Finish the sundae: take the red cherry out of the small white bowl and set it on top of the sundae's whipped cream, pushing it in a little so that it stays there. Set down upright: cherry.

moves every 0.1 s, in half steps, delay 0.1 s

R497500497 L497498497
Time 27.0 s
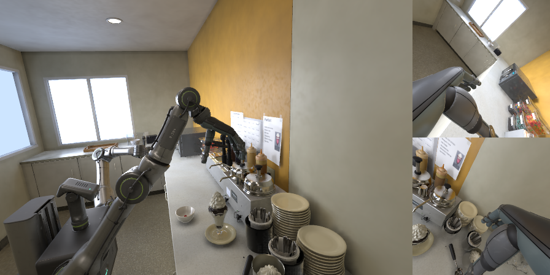C512 R512554421500600500597500525115t518487647i525624648m505625649r485625645l467623622e438566399 L395597621563527572577477441114t518513647i525376648m505376649r485375645l467377622e304591587

R497498497e502500501 L497496497
R497494497e502496501 L499490498
R497486497e504490501 L499484498e503482497
R497478495e502480501 L499476498e502476499
R497470495e502472501 L497468497e502468501
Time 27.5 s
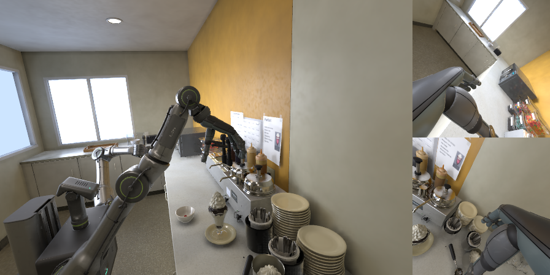C512 R512553421500600500597500525115t518487647i525624648m505625649r485625645l467623622e438565399 L395595621563527572577477441114t518513647i525376648m505376649r485375645l467377622e304590587

R497462497e502464501 L497460497e502460501
R497454497e502456501 L497452497e502452499
R497448497e496446501 L497444497e501444496
R497440497e489438501 L497438497e500438492
R497434497e487436500 L497432497e500432487
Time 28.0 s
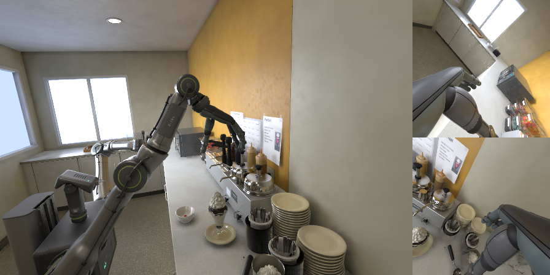C512 R512544421500600500597500525115t518487647i525624648m505625649r485625645l467623622e437556399 L395586621563527572577477441114t518513647i525376648m505376649r485375645l467377622e304581587

R497432497e492438500 L497432497e500432487
R499436496e498444501 L499436498e500436492
R501440496e502446501 L499440498e501440496
R501442496e502448501 L499444498e502444499
R499444496e502448501 L499444498e502444501
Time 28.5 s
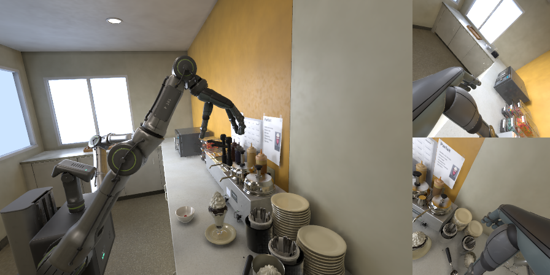C512 R512530421501600500597499525115t518487647i525624648m505625649r485625645l467623622e436542399 L395572621563527572577477441114t518513647i525376648m505376649r485375645l467377622e304567585

R499440498e502446501 L497442497e502442499
R499440498e502446501 L497440497e501440496
R499440498e502446501 L497440497e501440496
R499440496e502446501 L499440498e501440496
R499440496e502446501 L499440498e501440496
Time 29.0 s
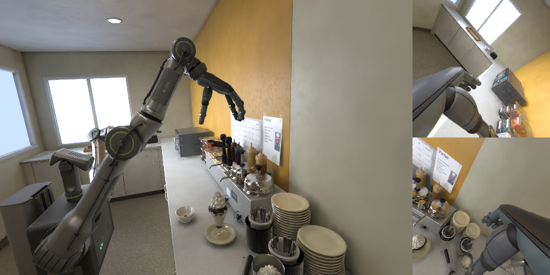C512 R512517421501600500597499525115t518487647i525624648m505625649r485625645l467623622e436530399 L395559621563527572577477441114t518513647i525376648m505376649r485375645l467377622e304555585

R499442496e502448501 L497444497e502444501
R499442496e502446501 L497444497e502444501
R499442498e502446501 L497442497e502442499
R499440498e502446501 L497440497e501440496
R497442497e502448501 L497442497e502442499
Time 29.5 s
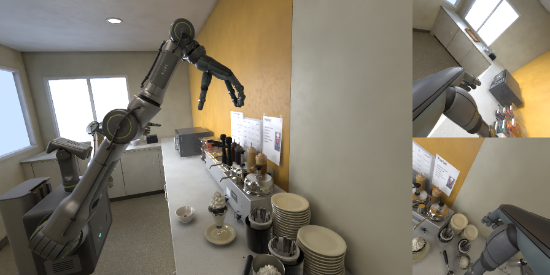C512 R512505421501600500597499525115t518487647i525624648m505625649r485625645l467623622e436517399 L395547622563527572577477441114t518513647i525376648m505376649r485375645l467377622e304542586

R497442495e502448501 L497442497e502442499
R499442496e502446501 L499442498e502442499
R499442496e502446501 L499440498e501440496
R499442496e502446501 L497440497e501440496
R497442495e502446501 L497442497e501442496
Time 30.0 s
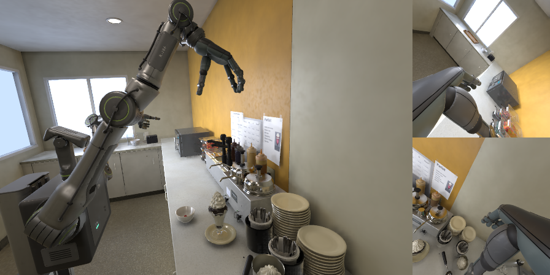C512 R512493421501600500597499525115t518487647i525624648m505625649r485625645l467623622e436505399 L395534622563527572577477441114t518513647i525376648m505376649r485375645l467377622e304530586

R497438497e502446501 L497440497e501440496
R497440497e502446501 L497442497e501440496
R499440498e502446501 L497440497e502440494
R499444496e504448501 L497442495e502442499
R499444496e504448501 L497442495e502442499
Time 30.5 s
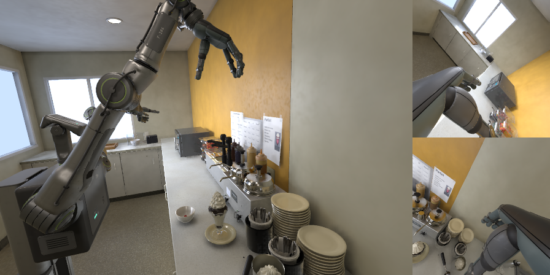C512 R512480421501600500597499525115t518487647i525624648m505625649r485625645l467623622e436492399 L395522622563527572577477441114t518513647i525376648m505376649r485375645l467377622e304517586

R499442496e502446501 L497442497e503442497
R497440495e502446501 L497440497e503440497
R497442497e502446501 L497442497e503442497
R497440497e502446501 L497440497e501440496
R497442497e501446502 L497442497e503442497
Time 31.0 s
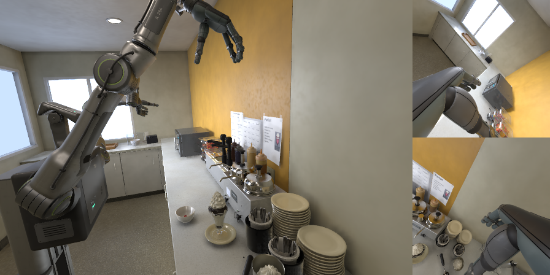C512 R512467421501600500597499525115t518487647i525624648m505625649r485625645l467623622e436480399 L395510621563527572577477441114t518513647i525376648m505376649r485375645l467377622e304505586

R497446495e504448501 L497444497e504444501
R497452495e512454501 L497452497e504450507
R499460496e518466501 L497460497e506458508
R499470496e516476503 L499468498e505466504
R497478497e508482502 L499474498e502474499
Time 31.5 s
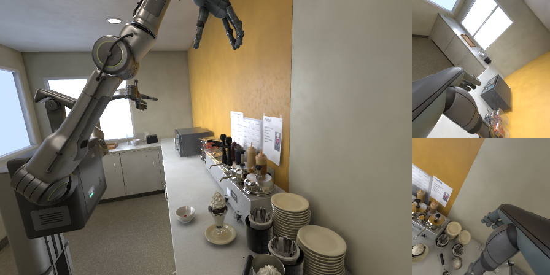C512 R512457421500600500597500525115t518487647i525624648m505625649r485625645l467623622e437468399 L395499622563527572577477441114t518513647i525376648m505376649r485375645l467377622e304494587

Re502488501 L497482497e501482496
R493494494
R493498494
Re502500501
hold
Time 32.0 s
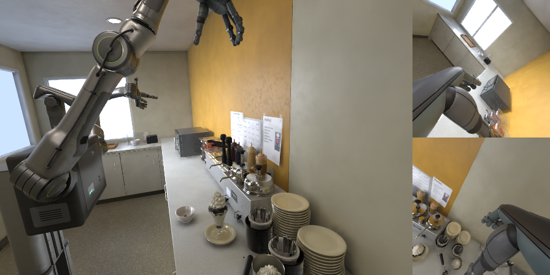C512 R512454421500600499597500525115t518487647i525624648m505625649r485625645l467623622e437466399 L395497622563527572577477441114t518513647i525376648m505376649r485375645l467377622e304491587

hold
hold
L497496495 E501506
E505526
E509555
